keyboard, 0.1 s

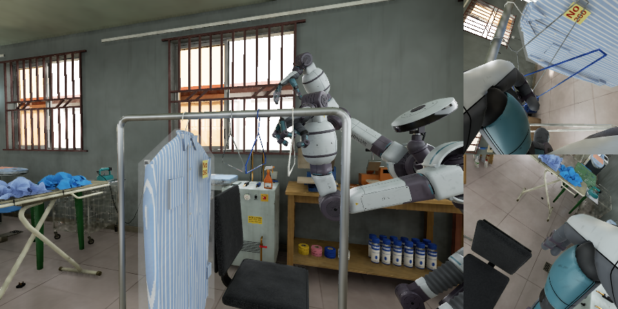R 345 -285 1443, 13 99 -3, -96 13 25, 119, tips 21 -14 152, 30 130 154, 6 130 155. L 219 0 837, 0 84 -55, 96 15 22, 18, tips 24 -31 134, 25 -85 136, 9 -55 93. Camera 1247, 0 4 100, 100 -1 0

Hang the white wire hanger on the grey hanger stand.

L> d3 r6 w8 i1 j2 z14 thumb -2 4 5 index -1 -3 6
